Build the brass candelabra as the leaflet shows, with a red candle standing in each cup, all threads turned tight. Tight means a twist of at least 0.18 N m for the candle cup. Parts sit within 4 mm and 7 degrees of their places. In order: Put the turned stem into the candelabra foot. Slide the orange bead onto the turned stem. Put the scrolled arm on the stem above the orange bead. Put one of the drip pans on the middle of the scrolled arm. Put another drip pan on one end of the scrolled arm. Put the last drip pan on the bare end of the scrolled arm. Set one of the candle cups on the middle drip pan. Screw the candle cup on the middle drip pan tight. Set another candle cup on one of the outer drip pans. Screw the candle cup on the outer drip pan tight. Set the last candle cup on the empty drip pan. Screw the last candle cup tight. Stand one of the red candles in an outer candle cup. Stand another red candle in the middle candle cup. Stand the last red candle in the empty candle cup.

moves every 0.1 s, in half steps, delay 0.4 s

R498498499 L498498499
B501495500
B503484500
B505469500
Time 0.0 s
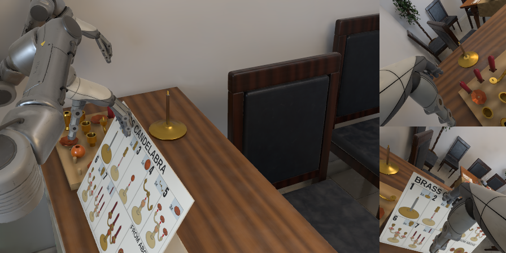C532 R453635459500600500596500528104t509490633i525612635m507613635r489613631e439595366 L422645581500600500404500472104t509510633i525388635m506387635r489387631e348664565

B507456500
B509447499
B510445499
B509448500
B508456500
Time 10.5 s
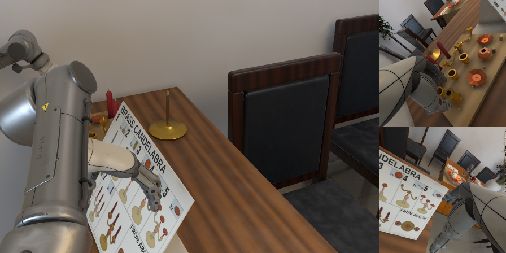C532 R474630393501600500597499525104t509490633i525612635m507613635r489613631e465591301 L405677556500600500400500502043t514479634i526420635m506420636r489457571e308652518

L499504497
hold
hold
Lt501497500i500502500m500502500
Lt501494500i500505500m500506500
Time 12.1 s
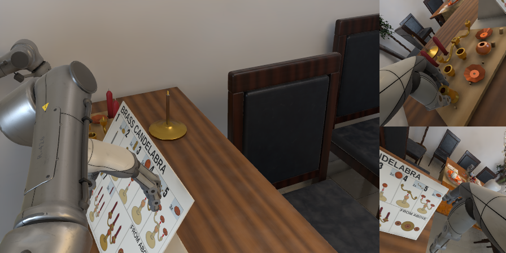C532 R474630393501600500597499525104t509490633i525612635m507613635r489613631e465591301 L405682556500600500400500502019t515469634i526434636m506434636r489457571e308655515

Lt500492498r500500497
Lt501491498r500499497
hold
Lt501491498i500504499r500499497
Lt501490498
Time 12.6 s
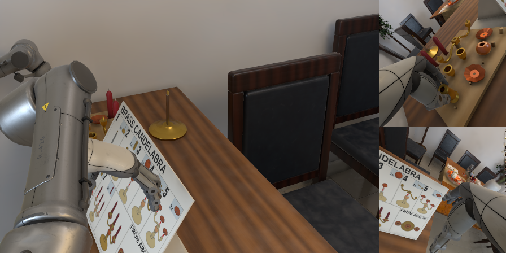C532 R474630393501600500597499525104t509490633i525612635m507613635r489613631e465591301 L405682556500600500400500502018t516467634i525433635m506433635r489456566e308655515

Lt500490497r500499498
Lt500491498
Lt500491498r500498499
L497494498t500490498
L497482498t501490497r500499499
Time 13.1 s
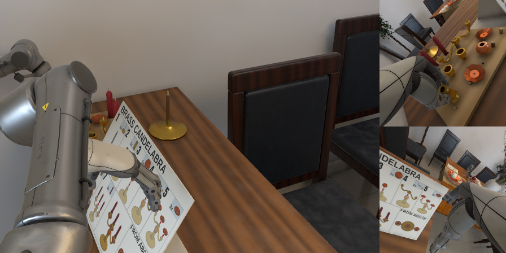C532 R474630393501600500597499525104t509490633i525612635m507613635r489613631e465591301 L405682556500600500400500502017t516467634i526433635m507433635r489455562e308655515

L499468497t501490497i499505499
L508454495t501489496m500507497
L520442491t501488497i499506499e524488522
L543438485t501488497i499506498e543490530
L568438480501500498500t501488497e562490537
L581442481t501488497
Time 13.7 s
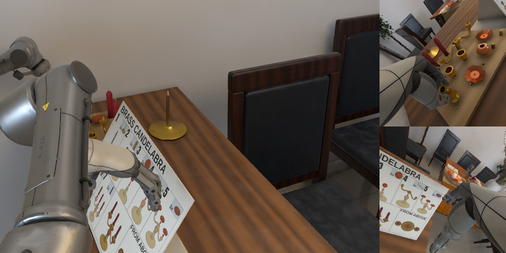C532 R474630393501600500597499525104t509490633i525612635m507613635r489613631e465591301 L405680556500600500400500502017t516466634i526433635m507433636r489453560e308654516

L586446484501500498500t501488496
L591450488t501488497
L594452492502500497500t501488497
L593454496t501488497e596482524
L594456499t501488497e600482519
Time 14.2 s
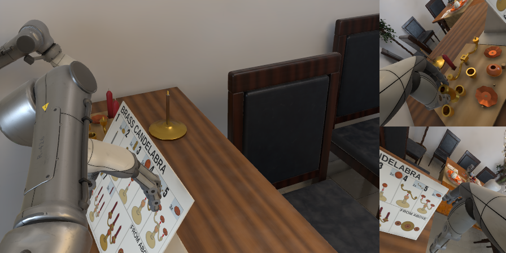C532 R474630393501600500597499525104t509490633i525612635m507613635r489613631e465591301 L419665553501600501400501502017t516466634i526434635m507433635r489453560e320650525

L595458504502500497500t501488497
L594462509t501488497
L596464514t501488497
L595468519502498497500t501488497
L595472526503498495500t501488497
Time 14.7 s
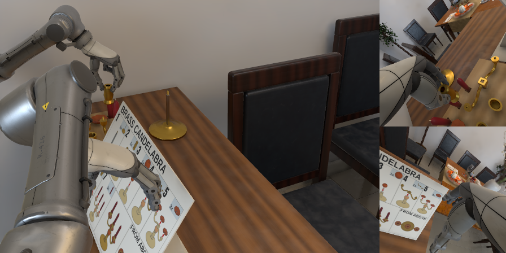C532 R474630393501600500597499525104t509490633i525612635m507613635r489613631e465591301 L444653552502600501400501502017t516466634i526434635m507433635r489453560e345645533

L593478529t501488497
L586488532t501488497
L576498530502500497500t501488497
L548510522t501488497
L520516510t501488497
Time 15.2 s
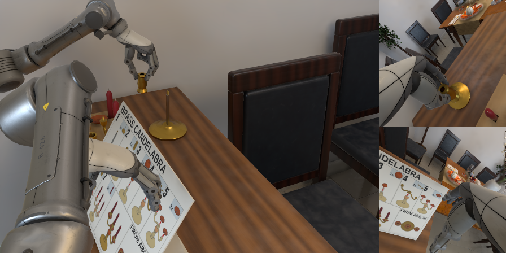C532 R474630393501600500597499525104t509490633i525612635m507613635r489613631e465591301 L471645557503600502400503501017t516466634i526434635m507433636r489453560e370635536

L503512502t501488497
Lt501488497
L498498496501500498500t501488496
hold
hold
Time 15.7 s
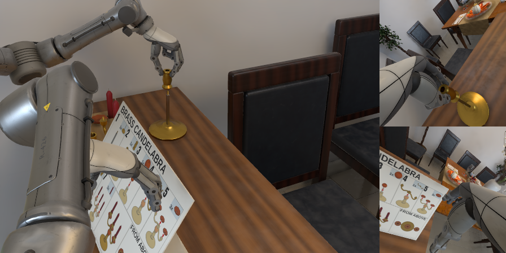C532 R474630393501600500597499525104t509490633i525612635m507613635r489613631e465591301 L488646564504600503400504501017t516466634i526434635m507433636r489453560e385628534

L497500498
L497504498
L498508499503500499500
L498508499
L499506497
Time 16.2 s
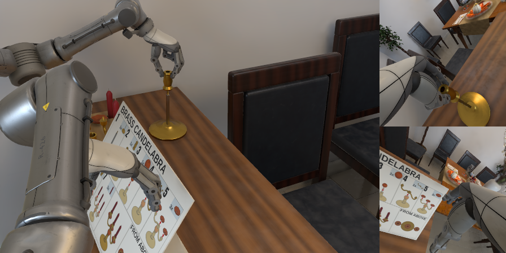C532 R474630393501600500597499525104t509490633i525612635m507613635r489613631e465591301 L488647564505600503400504501017t516466634i526434635m507433635r489453560e385629534

L499506497
L498506496
L497506498
L497506498
L498508496
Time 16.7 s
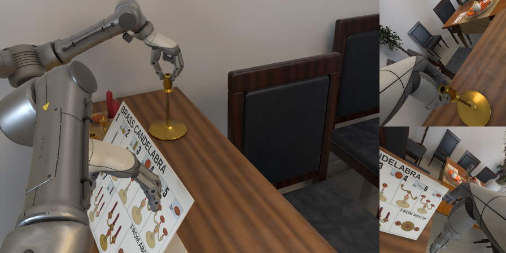C532 R474630393501600500597499525104t509490633i525612635m507613635r489613631e465591301 L488650564505600504400505501017t516466634i526434635m507433635r489453560e385630533

L499504497
L498500499
hold
hold
hold
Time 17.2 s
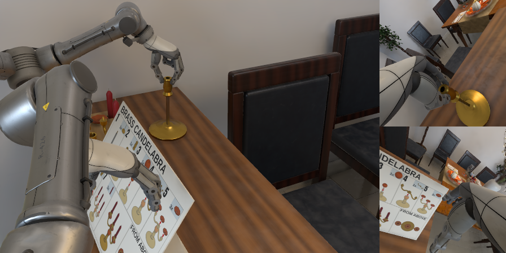C532 R474630393501600500597499525104t509490633i525612635m507613635r489613631e465591301 L488653564505600504400505501017t516466634i526434635m507433635r489453560e384632533

hold
hold
L498494496
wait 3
L498510496
L498526496
L497550498
L497566498500500500500
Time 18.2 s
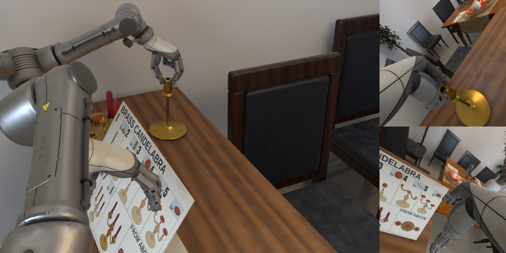C532 R474630393501600500597499525104t509490633i525612635m507613635r489613631e465591301 L488653564505600504400505501017t516466634i526434635m507433635r489453560e384632533

L498576496
L499576497
L499564497
L498546496
L498530496
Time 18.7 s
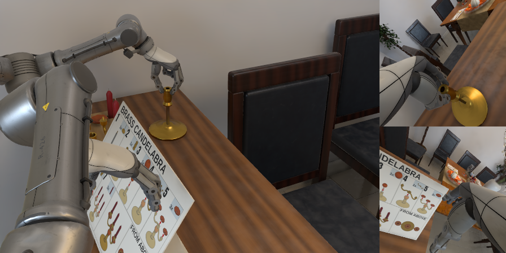C532 R474630393501600500597499525104t509490633i525612635m507613635r489613631e465591301 L488664564504600504400504501017t516466634i526434635m507433635r489453560e383636530

L498518496
hold
hold
L498496499
hold
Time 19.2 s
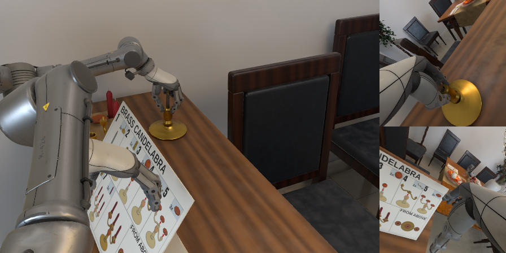C532 R474630393501600500597499525104t509490633i525612635m507613635r489613631e465591301 L488680564504600504400504501017t516466634i526434635m507433635r489453560e382641527

Lt501491498i499504499m500506498
Lt500497499i500501499m500502499
Lt500501500i500499500m500499500
hold
Li500499500m500499500
Lt500501500i500499500m500499500
Lt500503500i500497500m500497500
Lt499507500i500493500m500492500r500501503
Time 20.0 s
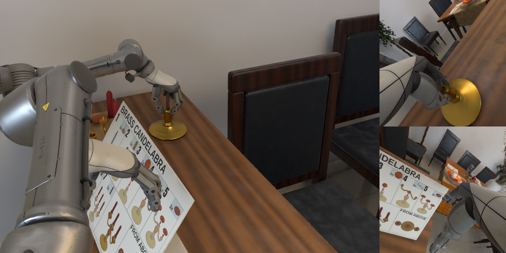C532 R474630393501600500597499525104t509490633i525612635m507613635r489613631e465591301 L488682564504600504400504501019t516468634i526433635m507433636r489453560e382642527

Lt498510500i500490500m500490500r500503506
Lt499507500i499491500m500492500r500503507
Lr500502507
Lr500500505
Lr500500504
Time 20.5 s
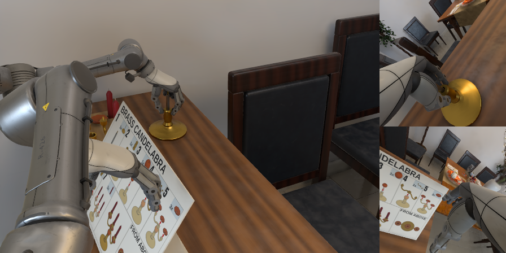C532 R474630393501600500597499525104t509490633i525612635m507613635r489613631e465591301 L488681564505600504400504501026t515471634i526429635m507429636r489453560e382642527

hold
L498496496
L498480496
L497460498
L498426499
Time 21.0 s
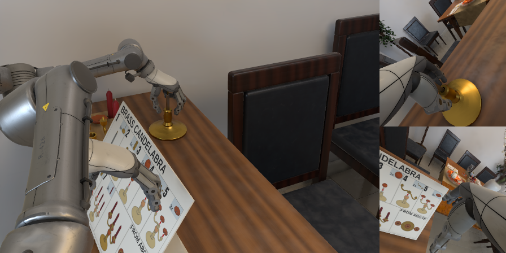C532 R474630393501600500597499525104t509490633i525612635m507613635r489613631e465591301 L488681564504600504400504501042t514478634i525420635m507421636r489456571e382642527

L498404496
L496408495
L493426488499502502500t500502500i500498500m500498500
L479452463499504502500t499505500i500495500m500494500e494502501
L463478433499506502500t499507500i500493500m500493500e472526496
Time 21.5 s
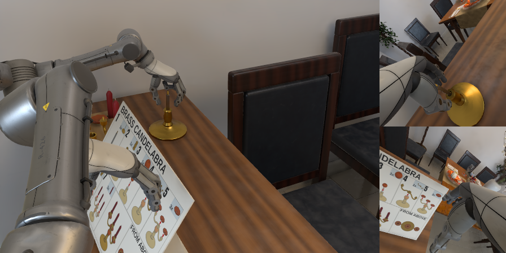C532 R474630393501600500597499525104t509490633i525612635m507613635r489613631e465591301 L488670564505600504400505501042t514478634i525420635m507421636r489457571e382639529

L446500415498508503500t499505500i500495500e452540493
L433510412496508502500
L425518413496508502500
L422522418498508503500
L416522424498506503500
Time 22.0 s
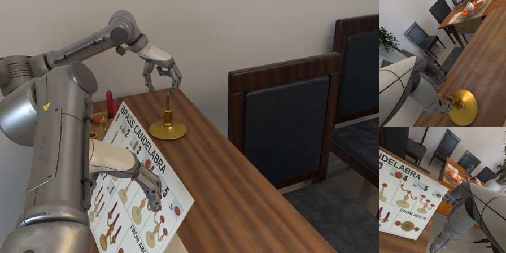C532 R474630393500600500597499525104t509490633i525612635m507613635r489613631e465591301 L482657555504600504400504504053t513483634i525415635m507415636r489457571e379638531

L411522428496506502500
L407524435496508502500
L402524441496508502500e418528480
L398526448497506505500e413526477
L398526455497506505500
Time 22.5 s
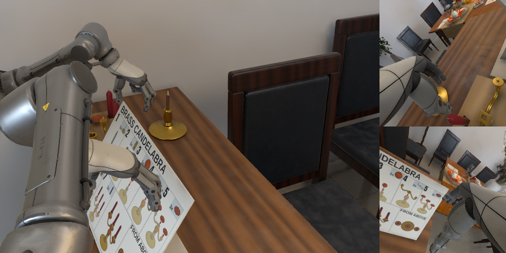C532 R474630393501600500597499525104t509490633i525612635m507613635r489613631e465591301 L462662533503600503401503510055t513485634i525413635m507413636r489457571e359649529

L398528462498506503500
L403530470498506503500
L427530481
L456528491
L481516497
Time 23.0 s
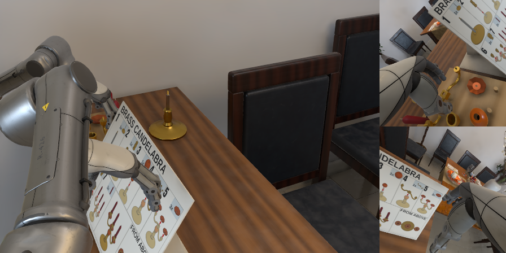C532 R474630393501600500597499525104t509490633i525612635m507613635r489613631e465591301 L435668519501600501401501516055t513485634i525413635m507413636r489457571e335656523

hold
hold
hold
hold
hold
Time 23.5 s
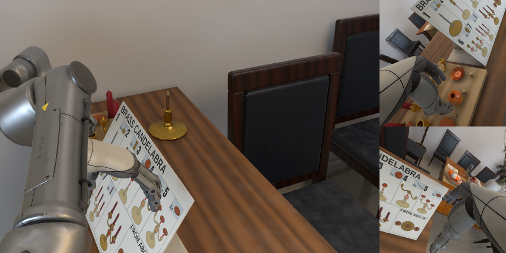C532 R474630393501600500597499525104t509490633i525612635m507613635r489613631e465591301 L422675516500600500402500518055t513485634i525413635m507413636r489457571e317657517

L498500499
hold
hold
hold
L500508500
L501520498e503512485
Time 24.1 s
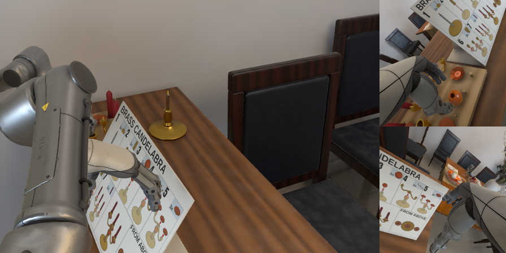C532 R474630393501600500597499525104t509490633i525612635m507613635r489613631e465591301 L422675516500600500402500518055t513485634i525413635m507413636r489457571e317657517

L501538498e498518477
L500552500e493520474
L498548499
L498536499
L498526496
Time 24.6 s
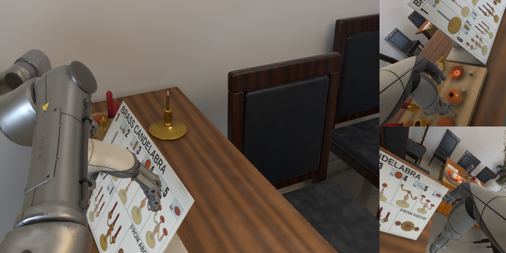C532 R474630393501600500597499525104t509490633i525612635m507613635r489613631e465591301 L422678516500600500402500518055t513485634i525413635m507413636r489457571e317658516

L499518497
L498508499
hold
hold
Lt501497500i500502500m500502500
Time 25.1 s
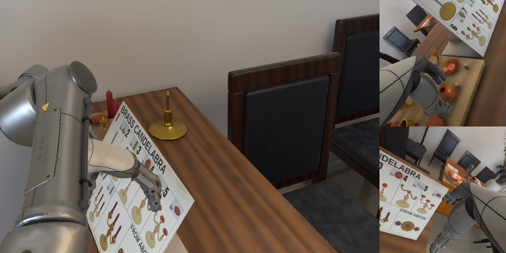C532 R474630393501600500597499525104t509490633i525612635m507613635r489613631e465591301 L422689516500600500402500518055t513485634i525413635m507413636r489457571e315662511

Lt501493500i500505500m500506499
Lt502490500i500508500m500509499
Lt502490500i500510500m500511500
Lt500499500i500501500m500501500
Lt500496499i500501500m500501500r500500498
Lt500491497i500502499m500502498r500500497
Lt501489497i499504499m500504498r500500497
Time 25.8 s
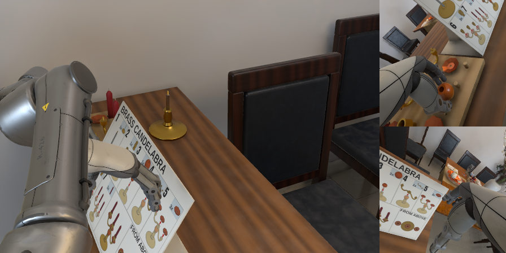C532 R474630393501600500597499525104t509490633i525612635m507613635r489613631e465591301 L422690516500600500402500518044t514479634i525418635m507419635r489457571e315662510

Lt500489498i499506499m499507498r500500497
Lt500490499r500500497
Lt500491499r500500497
Lt500489498r500499497
Lt500488497i500506499r500499497
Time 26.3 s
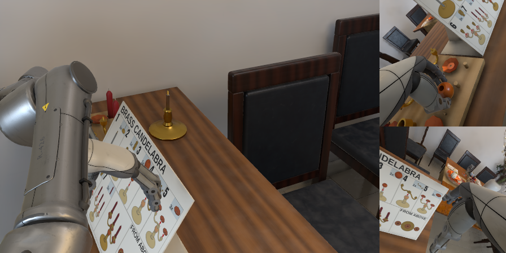C532 R474630393501600500597499525104t509490633i525612635m507613635r489613631e465591301 L422690516500600500402500518036t515474633i526421635m507422635r489457569e315662510

Lt500488497r500499497
Lt500488497r500499497
L498496499t500489498
L498484499t500489498r500499498
L500468500t500489498r500499499
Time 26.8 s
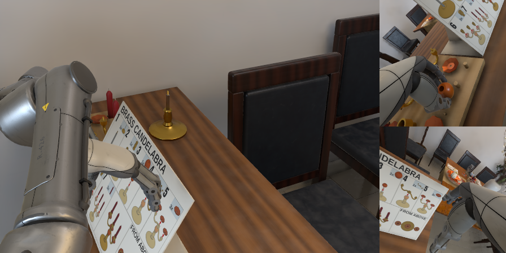C532 R474630393501600500597499525104t509490633i525612635m507613635r489613631e465591301 L422690516500600500402500518035t515474634i525422635m506423635r489456564e315662510

L507456500498498499500t500488497m501506499r500499499
L518450502498494499500t500488497
L544452509500490500500t500488497
L571452520501488498500t499489497e588504526
L584454526501486498500t499489497
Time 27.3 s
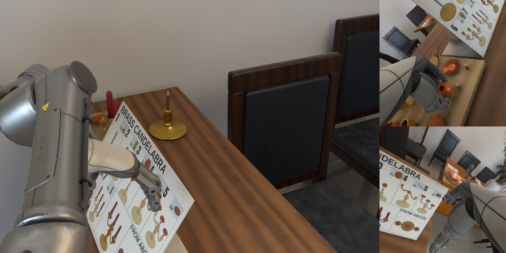C532 R474630393501600500597499525104t509490633i525612635m507613635r489613631e465591301 L422687516500600500402500518035t515474634i526423635m506423635r489454560e315661512

L586456532500486500500t499489497
L585458538501486498500t499488498
L583458542501488498500t499488498
L578458546501488498500t499488498
L577458550501488498500t499488497
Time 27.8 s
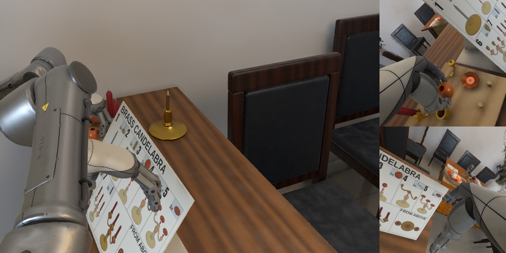C532 R474630393501600500597499525104t509490633i525612635m507613635r489613631e465591301 L437674520501600500400501509035t515474634i526423635m507423635r489454560e332660518

L575458553501488498500t499488497
L572460558502488497500t499488497e580468509
L570460562502486497500t499488497
L567462565501488498500t499488497
L563464572501488498500t499488497
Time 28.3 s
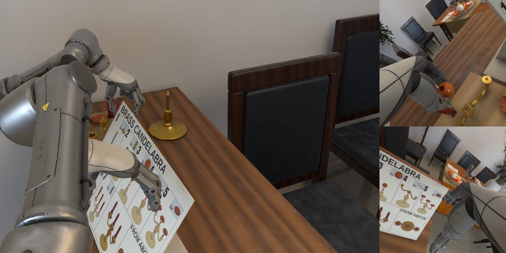C532 R474630393501600500597499525104t509490633i525612635m507613635r489613631e465591301 L459664533500600499400500497035t515474634i526423635m507423635r489454560e356653525

L558468573502488497500t499489497
L549478572502488497500t499489497
L539490566502492497500t499488497
L523506541t499488498
L510516518503498499500t499488498
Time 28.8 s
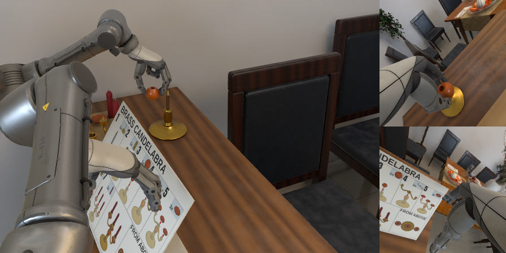C532 R474630393501600500597499525104t509490633i525612635m507613635r489613631e465591301 L478654550501600499401501486035t515474634i526423635m507423635r489454560e377642529

L500514504t499488498
Lt499488497
L497500498501500498500t499488497
Lt499488497
Lt499489497
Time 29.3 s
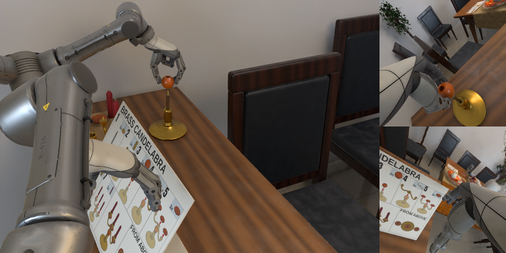C532 R474630393501600500597499525104t509490633i525612635m507613635r489613631e465591301 L488653564501600499402501480035t515474634i526423635m507423635r489454560e386634530

L499502497503500499500t499489497
L498506496t499488497
L498508496503500502500t499488498
L498508499t499488498
L498508499t499488498
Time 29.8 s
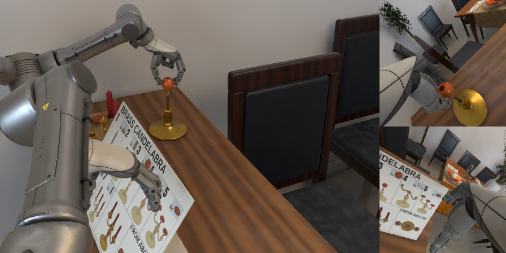C532 R474630393501600500597499525104t509490633i525612635m507613635r489613631e465591301 L488654565502600500402502479035t515474634i526423635m507423635r489454560e386635530

L497508498t499488497
L498508496t499488497
L499508497t499488497
L498508499t499489497
L497508498t499489497
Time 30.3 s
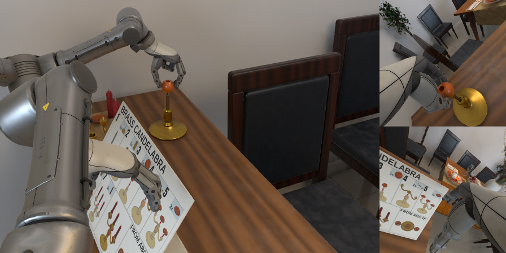C532 R474630393501600500597499525104t509490633i525612635m507613635r489613631e465591301 L488657565501600502402501479035t515474634i526423635m507423635r489454560e386636529

L498506496t499488497
Lt499488498
Lt499488498
Lt499488498
Lt499488497
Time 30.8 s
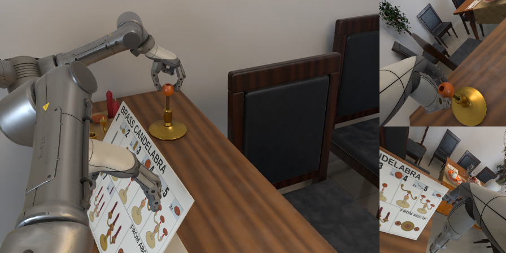C532 R474630393501600500597499525104t509490633i525612635m507613635r489613631e465591301 L488660565501600502402501479035t515474634i526423635m507423635r489454560e385637528

L498504499t499488497
L498520499t499488497
L499538497t499489497
L499552497t499489497
L497548498t499488497
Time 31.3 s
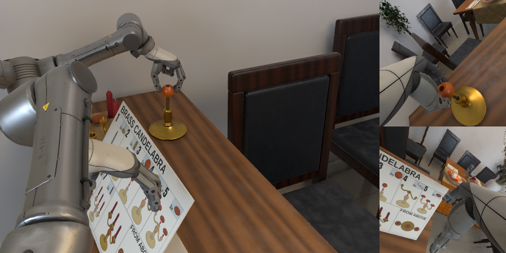C532 R474630393501600500597499525104t509490633i525612635m507613635r489613631e465591301 L488661565501600502402502479035t515474634i526423635m507423635r489454560e385637528

L497532498t499488498
L498516499t499488498
L499504497t499488498
Lt499488497
Lt499488497
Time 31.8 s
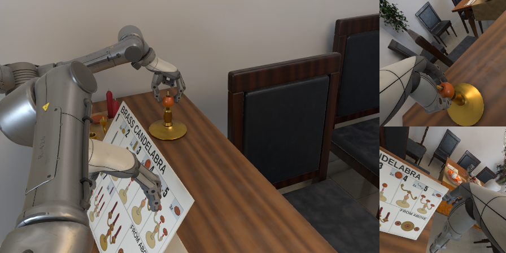C532 R474630393501600500597499525104t509490633i525612635m507613635r489613631e465591301 L488671565501600502402501480035t515474634i526423635m507423635r489454560e384641526

Lt499488497
Lt500493499i499503500m500503499
Lt500499500i500501500m500501500
Lt500501500i500499500m500499500
hold
Lt500501500i500499500m500499500
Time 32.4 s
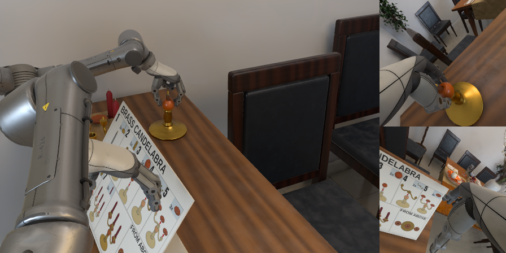C532 R474630393501600500597499525104t509490633i525612635m507613635r489613631e465591301 L488674565501600502402502479035t515474634i526423635m507423635r489454560e384642526

Lt500501500i500499500m500499500
Lt499504500i500495500m500495500
Lt499508500i500492500m500492500r500502505
Li500494500
Lr500501506
Lr500501506
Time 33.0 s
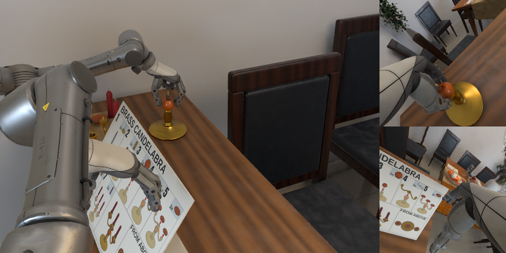C532 R474630393501600500597499525104t509490633i525612635m507613635r489613631e465591301 L488674565501600502402501479039t514476634i526421635m507422635r489454560e384642526

Lr500501506
hold
hold
L497490498
L497474498
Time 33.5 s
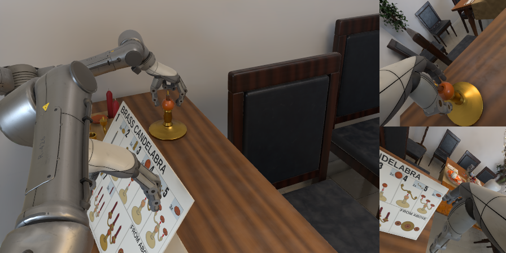C532 R474630393501600500597499525104t509490633i525612635m507613635r489613631e465591301 L488674565501600502402501479054t513484634i526414635m507414635r489456567e384642525

L497448498
L499420497
L493412486500496500500t501497500i500503500m499503500
L480432461500492500500t501495500i500505500m499505500
L465464437500490500500
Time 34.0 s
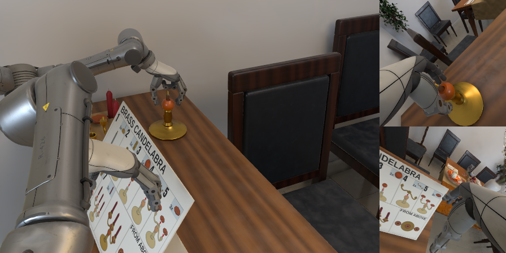C532 R474630393501600500597499525104t509490633i525612635m507613635r489613631e465591301 L488672565501600502402501479054t513484634i526414635m507414635r489457571e384641526

L448494419497488501500t501496500i500505500m500505500
L435514413497486501500t500499500i499501500m500501500
L426524416497486501500t500494499i499503500m500503499r500500499
L420528422496488502500t500499500i500501500m500501500r500500501
L414532427496488502500t500498500i500501500m500502500r500500501
